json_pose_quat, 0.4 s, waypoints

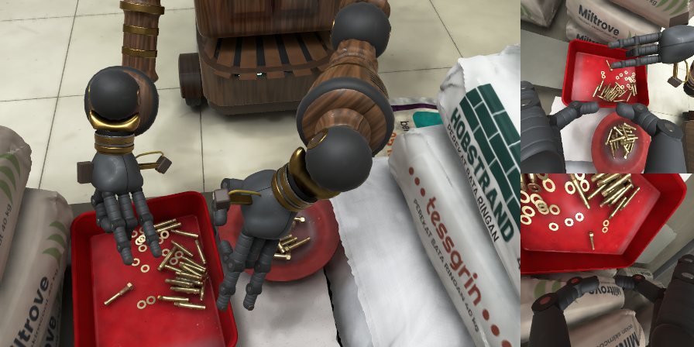R 618 -320 272, 55 -15 -82, 73 57 38, 20, tips 0 -20 129, 23 101 131, 0 18 130, -23 98 133. L 695 -145 365, -12 -63 -77, -97 -10 23, 22, tips 0 21 129, 23 -102 130, 0 -19 131, -23 -102 130. Camera 1101 -127 992, -63 6 -77, 11 99 -1
{"right": {"position": [0.618, -0.320, 0.272], "rotation": [0.289, 0.459, 0.837, 0.068], "gripper": 0.020, "thumb": [0.000, -0.020, 0.129], "index": [0.023, 0.101, 0.131], "middle": [0.000, 0.018, 0.130], "ring": [-0.023, 0.098, 0.133]}, "left": {"position": [0.695, -0.145, 0.365], "rotation": [0.299, 0.721, -0.602, 0.167], "gripper": 0.022, "thumb": [0.000, 0.021, 0.129], "index": [0.023, -0.102, 0.130], "middle": [0.000, -0.019, 0.131], "ring": [-0.023, -0.102, 0.130]}}

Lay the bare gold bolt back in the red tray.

{"right": {"position": [0.617, -0.323, 0.272], "rotation": [0.289, 0.460, 0.837, 0.068], "index": [0.023, 0.104, 0.128], "ring": [-0.023, 0.102, 0.129]}, "left": {"position": [0.695, -0.147, 0.364], "index": [0.023, -0.102, 0.129], "ring": [-0.023, -0.102, 0.129]}}
